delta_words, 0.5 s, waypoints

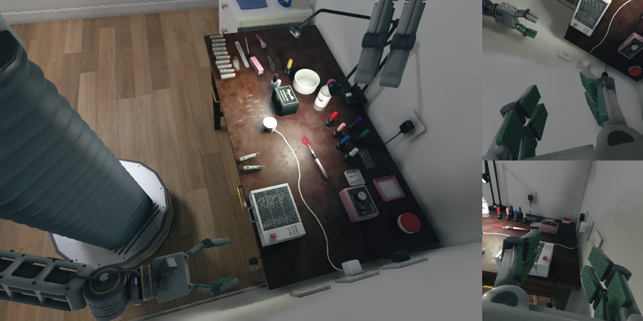R 1 589 43, 94 24 26, 23 12 -97, 70. L 204 224 258, 1 82 -57, 54 48 70, 60. Camera 1549, 6 89 45, 100 -7 0

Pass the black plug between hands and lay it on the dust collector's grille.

R down 121 L left 1 down 121
